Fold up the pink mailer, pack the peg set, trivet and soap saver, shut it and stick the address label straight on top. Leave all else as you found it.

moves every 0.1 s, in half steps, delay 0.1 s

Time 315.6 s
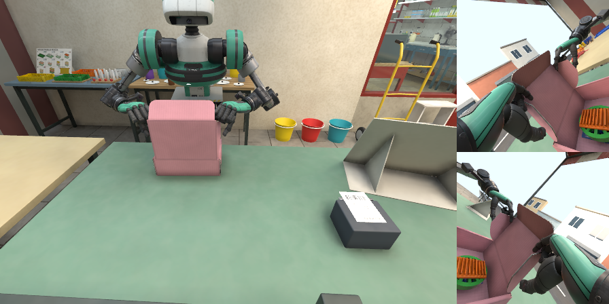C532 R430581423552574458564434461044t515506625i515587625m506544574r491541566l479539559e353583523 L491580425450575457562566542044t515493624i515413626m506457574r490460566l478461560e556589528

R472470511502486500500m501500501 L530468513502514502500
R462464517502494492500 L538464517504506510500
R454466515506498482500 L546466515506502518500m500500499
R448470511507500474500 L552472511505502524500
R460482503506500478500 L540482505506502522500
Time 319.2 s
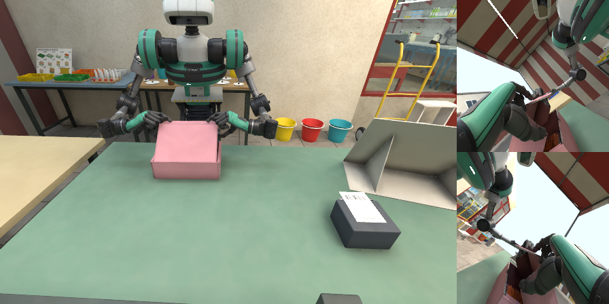C532 R436593447586551504550414512044t516506624i515586626m506544574r491541566l479539559e368594520 L486592447414551506550585485043t516493625i515413626m506457575r490460566l478461560e542594519

hold
hold
R478488496t500499501i500502500 L524488494500500500500t499500500m500499500
R454474491502500502500t499495501i500505500 L550476487t499500499
R438458487504506506500t499494501i500505500 L571466473500498494500
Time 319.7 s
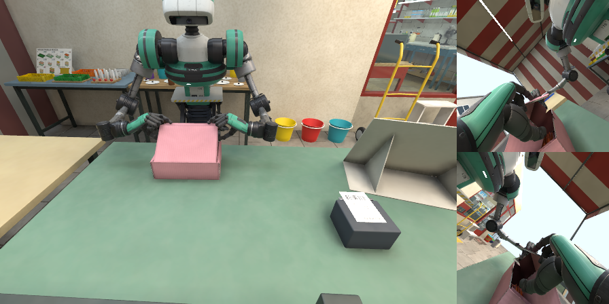C532 R434594447586551505550415517044t516507624i515588626m507543575r491541566l479539559e368593519 L487593448415552509550585482043t516493625i515413626m506457575r490460566l478461560e543593517

R438450483506514508500t499496500e456474505 L571466463500494486500t499501500
R454444481510522512500i500501500 L555474449500490476500
R472444477514528516500 L535486439501488468500
R489446476516530518500 L519496434499488464500e519456454
R494448476516532518500 L515500434499486462500
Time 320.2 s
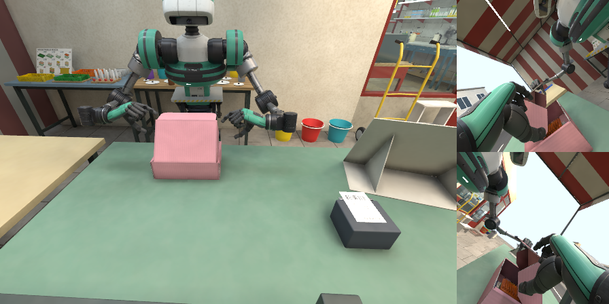C532 R421582442581559498559419503052t515501625i515593626m507544575r491541566l479539559e358587520 L502587437423564504563576485044t515494624i515412626m506456575r490460566l478461560e549585509

R498450478516532518500 L511500434499484462500
R498452478516532518500 L511500434499484462500
R502452478516532518500 L505504432499486462500
R506454478514532516500e460452495 L495510430499488462500
R512454476514532516500 L476520423497490464500
